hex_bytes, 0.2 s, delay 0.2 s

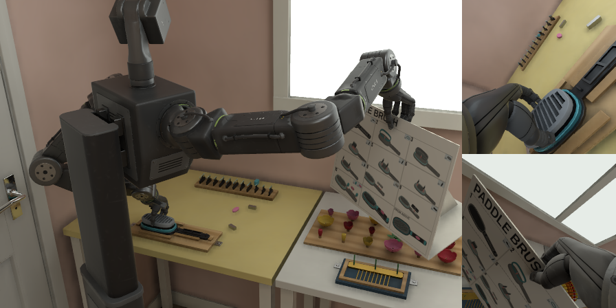R 405 476 1247, 0 100 0, 80 0 59, 0, tips 12 31 104, 16 42 105, 4 41 103, -11 38 102, -23 41 92. L -288 906 1537, -18 98 8, -41 0 -91, 53, tips 12 -7 105, 20 -73 106, 5 -73 106, -8 -35 47, -18 -35 43. Base. Camera 1758, -1 40 92, 100 4 0

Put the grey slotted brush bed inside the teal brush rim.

800800800800800800FFF80080080080080080080080080080080080080080080080E7FC84080B7D57C487E800800800800800800800800800800800800800800800800800800
